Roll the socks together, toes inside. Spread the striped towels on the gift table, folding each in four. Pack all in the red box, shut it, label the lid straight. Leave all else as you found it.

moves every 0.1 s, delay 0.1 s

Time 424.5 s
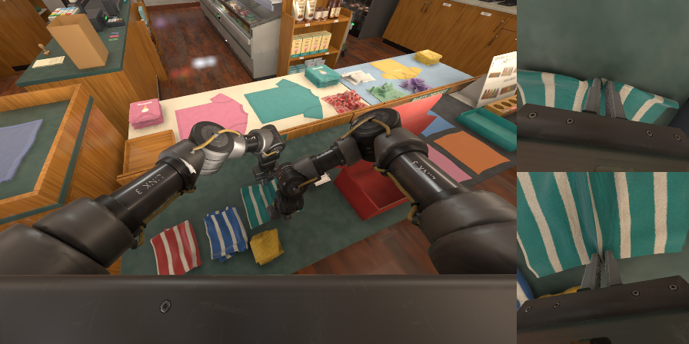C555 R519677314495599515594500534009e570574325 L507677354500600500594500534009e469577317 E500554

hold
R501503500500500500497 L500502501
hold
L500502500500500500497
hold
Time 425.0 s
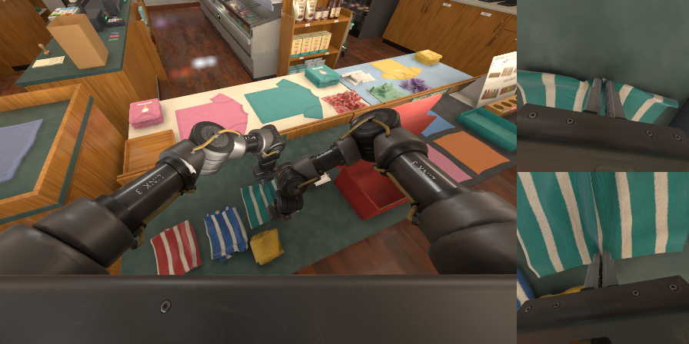C555 R519677314494599515594500534002e570574325 L508677354500600500594500533008e469577317 E500554

hold
R501503500499500500504
hold
hold
hold
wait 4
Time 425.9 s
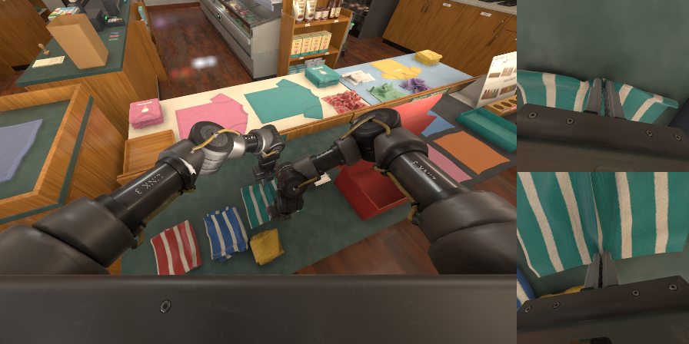C555 R519677314494599515594500534002e571574325 L508677354500600500594499533007e469577317 E500554

R501496500 L500495501500500501497
R502488500 L500487501
R501478500 L500477501501499501497
R501471499 L500470500502499500500
R501467500501500499500 L501466500502500499500
R502467500501500498500 L502466500503500497500
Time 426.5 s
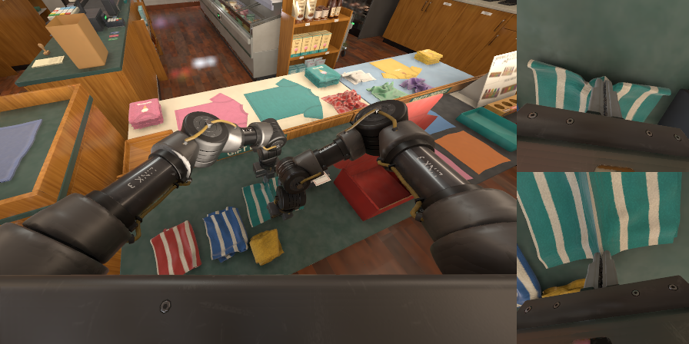C556 R520671314494599515594500534002e571568325 L508671354499600501594500534002e465571319 E500554

R503468501502500497500 L503467501503500496500
R505468502502500497500 L503467502503500496500
R507468502502500497500e494466502 L505467502503500496500
R508468502502500496500e492466501 L507468502504500495500
R510468503502500495500 L509468503504500493500
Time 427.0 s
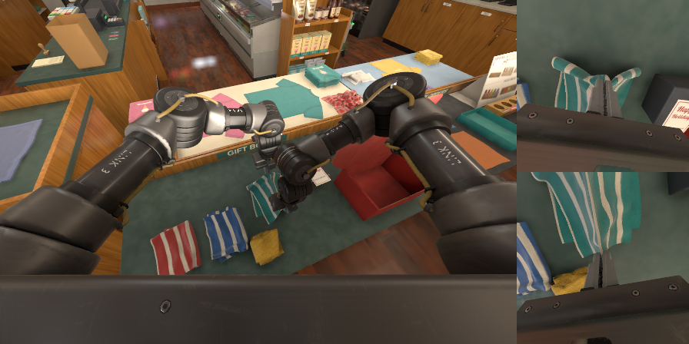C556 R522653315498598518594496534002e569554327 L510653354505600507594493534002e456560324 E500554

R510470503502500494500 L510470503504500492500
R510475504501500494500e491470497 L509475504504500493500
R507484502501500495500e492476498 L507484503503500495500
R505492502e494485498 L504491502501500497500
hold
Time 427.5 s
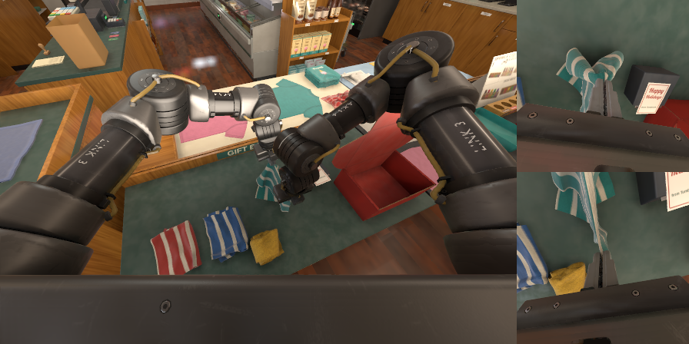C555 R526641316506598521593487534002e566539326 L513640356515598513593481533002e449553326 E500554

R501500500
hold
hold
hold
hold
